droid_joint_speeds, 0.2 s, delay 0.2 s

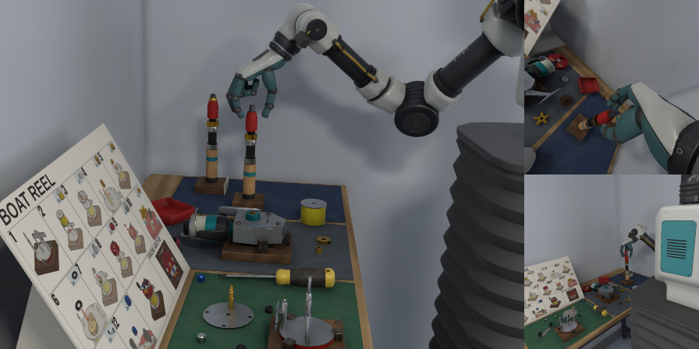R joints 24 33 109 34 -92 7, 516 -365 1025, 0 0 -100, 100 7 0, 39, tips 15 20 124, 24 74 125, 6 74 125, -10 41 64, -22 39 57. Torso joints 396. Base. Camera 564 1038 1334, -5 -95 -31, -100 4 4

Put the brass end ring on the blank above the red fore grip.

[0.16, 0.05, 0.05, 0.08, -0.19, 0.05, 0.60, 0.000, 0.000, 0.000, 0.000, 0.000, 0.000, 0.000, 0.000, 0.000, 0.000, 0.000, 0.000, 0.005, 0.000, 0.006, 0.000, 0.000, 0.000, 0.00]
